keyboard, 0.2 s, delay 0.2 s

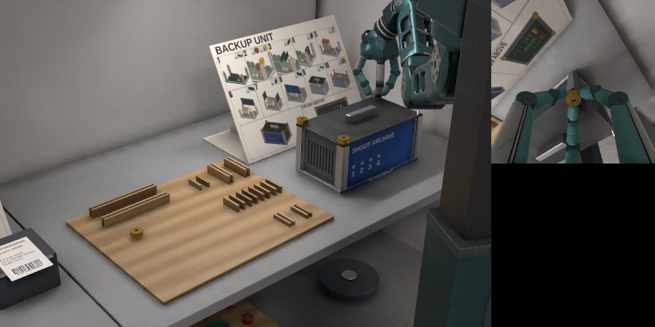R 322 675 1677, 1 100 0, 83 -1 -55, 25, tips 0 -21 151, 19 11 151, -18 10 151. Base. Camera 816, 0 46 89, 100 1 0

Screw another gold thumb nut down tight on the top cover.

> r1 e19 x20 thumb 0 6 -3 index -6 -4 -5 middle 7 -3 -4
